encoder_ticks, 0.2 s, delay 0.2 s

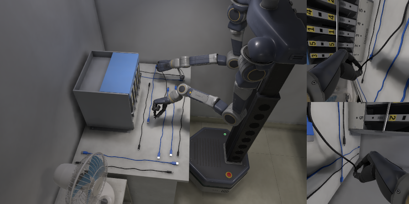R joints 41 -5 -32 76 -43 -15 -19, 500 -311 95, 36 -69 -63, 89 45 2, 1, tips 15 35 125, 16 57 126, 6 44 66, -10 42 59, -22 41 53. L joints 4 4 -40 76 -48 -52 22, 480 108 97, 26 55 -79, -91 40 -2, 0, tips 15 -36 124, 16 -57 126, 7 -44 66, -10 -42 59, -21 -41 53. Torso joints 738. Base. Camera 384 950 1234, 9 -63 -77, -99 -11 -2
2514,1987,1680,2913,1558,1881,1833,1,15,35,125,16,57,126,6,44,66,-10,42,59,-22,41,53,2093,2088,1595,2910,1505,1459,2293,0,15,-36,124,16,-57,126,7,-44,66,-10,-42,59,-21,-41,53,738,0,0,2048

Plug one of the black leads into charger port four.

2263,1976,1853,2958,2032,1896,1320,0,16,41,122,17,50,124,6,45,65,-10,42,59,-21,40,54,2179,1993,1703,3026,1739,1673,1818,0,16,-49,120,18,-44,122,7,-45,64,-10,-43,57,-21,-42,51,738,0,0,2048
